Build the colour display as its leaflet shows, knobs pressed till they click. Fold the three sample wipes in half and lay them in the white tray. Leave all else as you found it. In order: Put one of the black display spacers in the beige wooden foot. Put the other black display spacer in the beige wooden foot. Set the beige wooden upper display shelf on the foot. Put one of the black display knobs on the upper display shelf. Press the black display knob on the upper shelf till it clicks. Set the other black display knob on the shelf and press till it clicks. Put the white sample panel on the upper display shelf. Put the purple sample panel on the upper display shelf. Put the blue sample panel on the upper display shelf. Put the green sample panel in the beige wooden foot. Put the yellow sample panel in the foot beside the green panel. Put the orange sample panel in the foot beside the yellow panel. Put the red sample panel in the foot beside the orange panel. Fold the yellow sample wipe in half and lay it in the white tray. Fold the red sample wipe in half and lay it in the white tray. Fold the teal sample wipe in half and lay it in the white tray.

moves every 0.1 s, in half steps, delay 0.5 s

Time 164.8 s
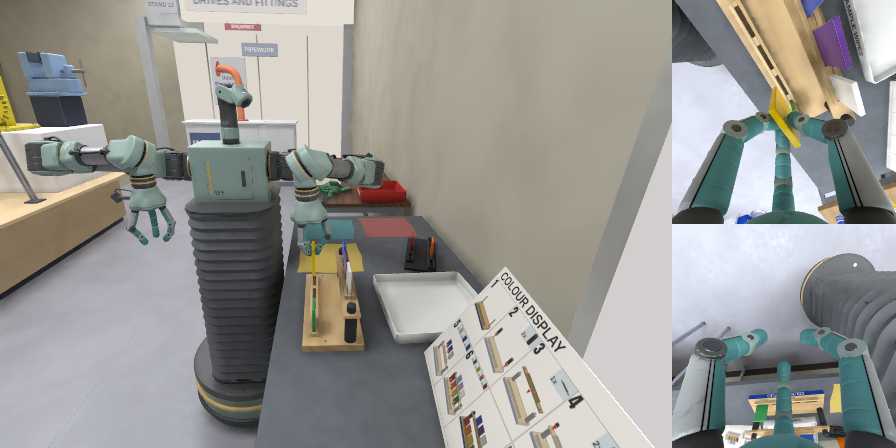C522 R374600466501600500557500582044t500470646i526515647m474515646e305546480 L487604449507600502600493504005t500513647i508494644m493494645e529558500

L499536503
hold
hold
hold
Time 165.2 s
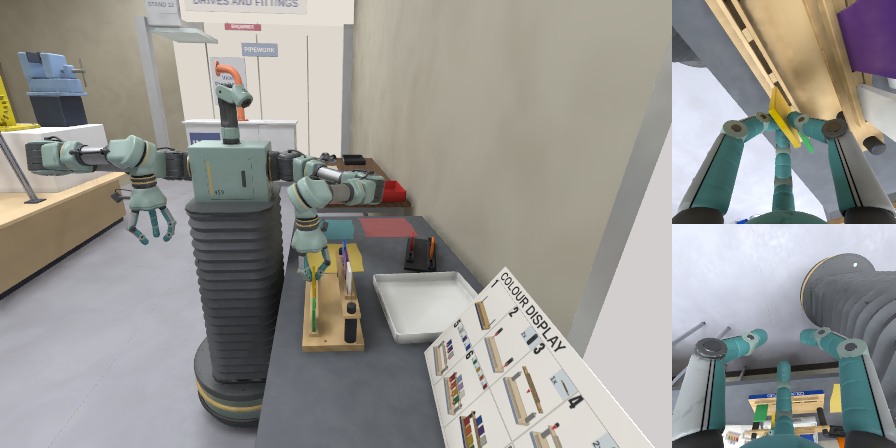C522 R374599466501600500557500582044t500470646i526515647m474515646e305546480 L487623449506600502600494504005t500513647i508494644m493494645e530570501

hold
hold
L498498501
L498500501
